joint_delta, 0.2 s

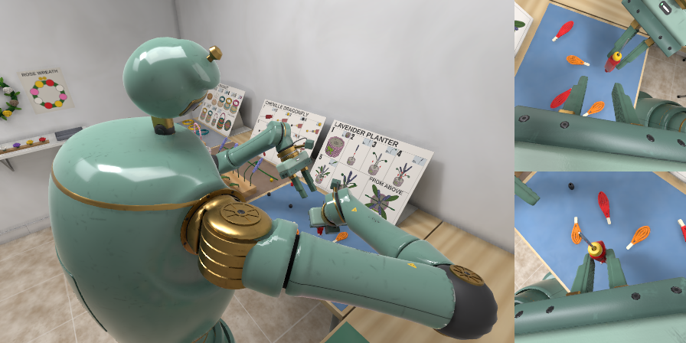R joints 85 54 -95 124 -135 54 9, 463 -112 120, 35 49 -80, 82 -57 1, 19. L joints 56 14 -41 104 98 -109 12, 486 -27 186, 9 -62 -78, -99 -10 -3, 38. Torso joints 295. Base. Camera -70 -494 688, 52 68 -51, 79 -61 -2

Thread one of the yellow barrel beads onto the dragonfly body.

R497500499499497498501482 L433539517583382528604500
